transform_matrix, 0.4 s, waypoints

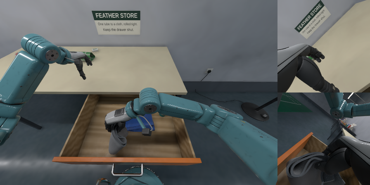R 332 108 850, -13 21 -97, 4 98 20, 3, tips 20 36 124, 22 56 125, 4 51 123. L 618 289 962, 17 0 -98, -98 0 -17, 89, tips 15 5 124, 22 -99 125, 4 -99 125. Base. Head 0 49. Camera 185 0 1267, 66 0 -75, 0 -100 0
right matrix: -0.991 0.037 -0.129 0.332 0.009 0.978 0.206 0.108 0.134 0.203 -0.970 0.850; gripper: 0.003; thumb: 0.020 0.036 0.124; index: 0.022 0.056 0.125; middle: 0.004 0.051 0.123
left matrix: -0.003 -0.985 0.173 0.618 -1.000 0.002 -0.003 0.289 0.003 -0.173 -0.985 0.962; gripper: 0.089; thumb: 0.015 0.005 0.124; index: 0.022 -0.099 0.125; middle: 0.004 -0.099 0.125
base: 0.000 0.000 0.000
head: 0.002 0.851

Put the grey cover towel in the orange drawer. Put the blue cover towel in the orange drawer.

right matrix: -0.990 0.040 -0.133 0.328 0.007 0.971 0.240 0.009 0.138 0.237 -0.962 0.727; gripper: 0.000; thumb: 0.019 0.068 0.109; index: 0.020 0.035 0.115; middle: 0.005 0.045 0.119
left gripper: 0.088; index: 0.021 -0.098 0.125
